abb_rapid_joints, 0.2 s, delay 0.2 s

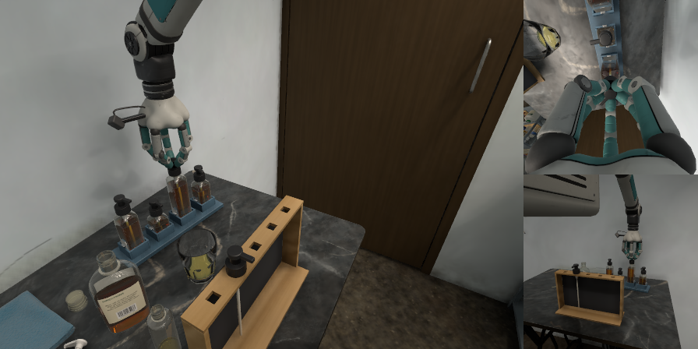R joints -1 72 55 0 52 62, 756 7 191, 1 0 -100, 48 -88 0, 17, tips 0 -16 146, 15 -4 146, 9 13 147, -10 14 147, -16 -5 146. Torso joints 863. Base. Camera 221 346 518, 53 -67 -53, -78 -62 0
MoveAbsJ [-0.5,72.5,55.1,-0.1,52.0,61.9], vmax, fine, tool0;
g_MoveTo 16.5;
Set_thumb [0.0,-15.8,145.9];
Set_index [14.7,-4.2,146.1];
Set_middle [9.0,13.1,146.5];
Set_ring [-10.1,13.8,146.9];
Set_little [-16.4,-5.4,145.8];
Set_torso [863.2];
Set_base [0.0,0.0,0.0];

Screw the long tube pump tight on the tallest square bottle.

MoveAbsJ [-0.5,72.7,54.6,0.4,52.6,67.0], vmax, fine, tool0;
g_MoveTo 1.5;
Set_thumb [0.0,-9.1,142.3];
Set_index [4.2,1.6,139.8];
Set_middle [0.5,2.5,139.4];
Set_ring [-2.4,2.3,139.7];
Set_little [-8.9,-1.4,141.7];
